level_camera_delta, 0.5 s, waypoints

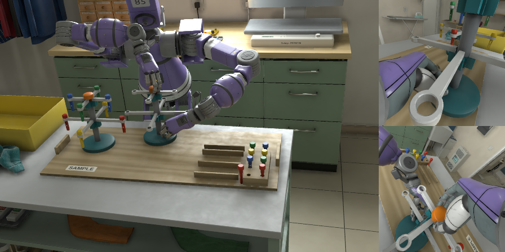R -197 693 1603, 0 100 0, 38 0 -93, 34, tips 14 18 124, 24 66 125, 6 69 126, -10 40 66. L -169 886 1581, -46 74 49, 81 13 57, 4, tips 15 -38 125, 23 -56 125, 6 -57 126, -10 -40 66. Base. Camera 934, -4 48 88, 100 9 0

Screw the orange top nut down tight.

R499500498499510499483t503528492i498486496m499486494r500500496 L501511501501500498504t500501500i500500500m500491504r500500500 B500500500
